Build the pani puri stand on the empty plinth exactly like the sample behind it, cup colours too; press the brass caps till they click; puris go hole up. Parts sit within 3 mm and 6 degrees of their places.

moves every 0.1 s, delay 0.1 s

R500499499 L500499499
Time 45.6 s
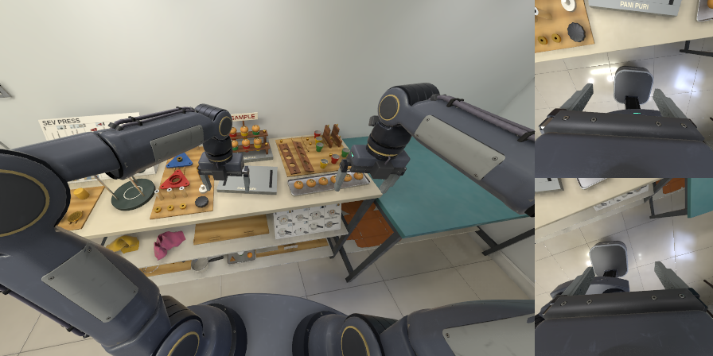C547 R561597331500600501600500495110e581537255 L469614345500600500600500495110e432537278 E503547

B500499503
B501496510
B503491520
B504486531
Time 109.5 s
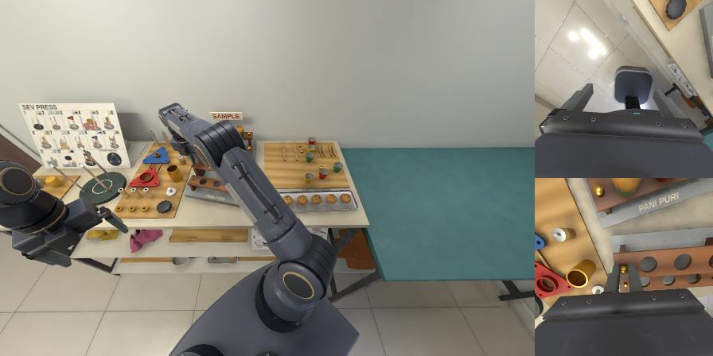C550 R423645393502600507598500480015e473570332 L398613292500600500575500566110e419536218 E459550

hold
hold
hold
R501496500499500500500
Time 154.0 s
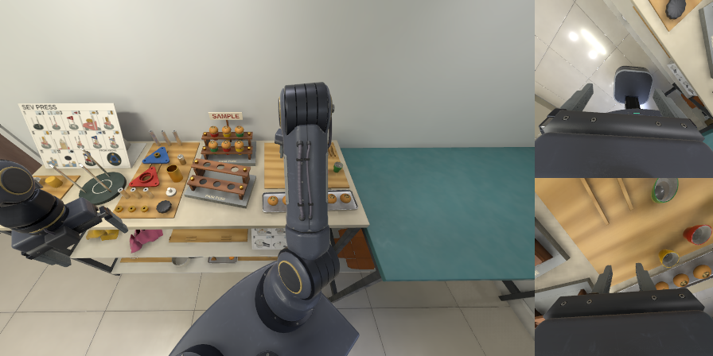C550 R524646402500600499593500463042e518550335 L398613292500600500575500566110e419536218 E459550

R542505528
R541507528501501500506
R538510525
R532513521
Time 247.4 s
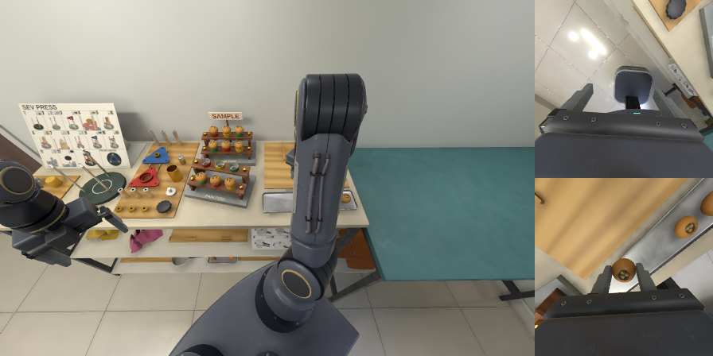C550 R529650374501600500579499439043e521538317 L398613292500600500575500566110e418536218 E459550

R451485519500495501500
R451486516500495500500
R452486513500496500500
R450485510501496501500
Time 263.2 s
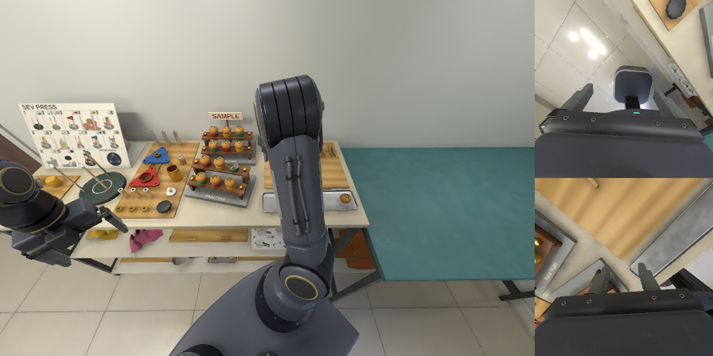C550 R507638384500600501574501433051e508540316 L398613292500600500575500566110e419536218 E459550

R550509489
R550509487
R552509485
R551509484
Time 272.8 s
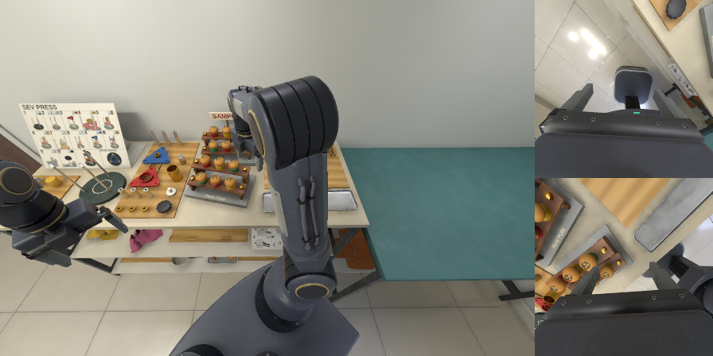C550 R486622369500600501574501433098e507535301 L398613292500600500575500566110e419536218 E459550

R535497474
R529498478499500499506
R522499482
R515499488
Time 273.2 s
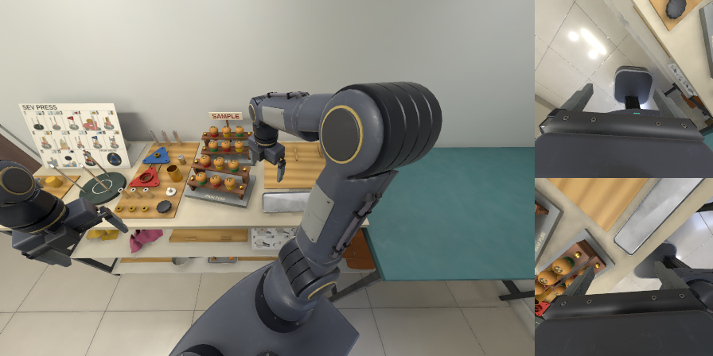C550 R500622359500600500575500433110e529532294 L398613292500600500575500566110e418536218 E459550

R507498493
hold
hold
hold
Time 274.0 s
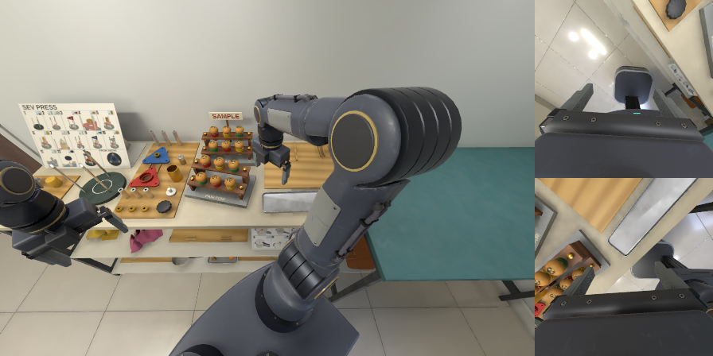C550 R502622357501600500575500433110e531531291 L398613292500600500575500566110e419536218 E459550

hold
hold
hold
hold
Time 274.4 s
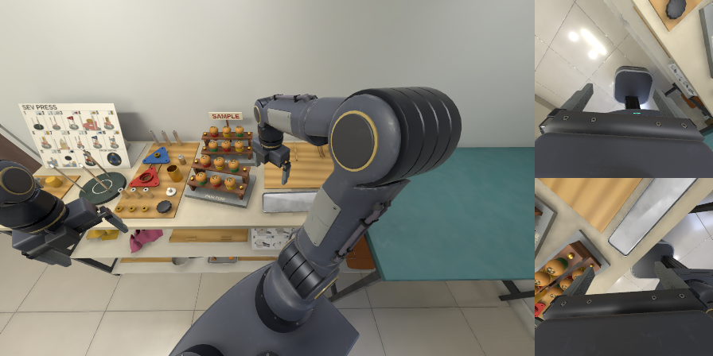C550 R502622357501600500575500433110e531531291 L398613292500600500575500566110e419536218 E459550

done
